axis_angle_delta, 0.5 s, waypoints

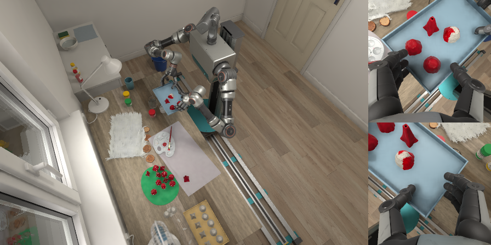R 399 -30 161, 50 35 -79, 70 -71 13, 60, tips 0 -40 145, 23 38 147, 0 38 147, -23 38 146. L 388 170 167, 41 -45 -79, -70 -72 5, 90, tips 0 54 145, 23 -52 147, 0 -53 147, -23 -52 147. Base. Camera 803 1071 1523, -23 -46 -86, -89 45 0

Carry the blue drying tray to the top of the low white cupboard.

right position: -0.2 0.4 0.1; rotation: 0.59 -0.17 0.78 1.0; gripper: 6.1; thumb: 0.0 0.0 0.0; index: 0.0 0.0 0.0; middle: 0.0 0.1 0.0; ring: 0.0 -2.3 -0.4
left position: -0.2 -0.5 0.1; rotation: -0.57 -0.20 -0.80 1.2; gripper: 9.0; thumb: 0.0 0.0 0.0; index: 0.0 0.0 0.0; middle: 0.0 0.1 0.0; ring: 0.0 2.1 0.0
base: 0.4 -14.0 0.0
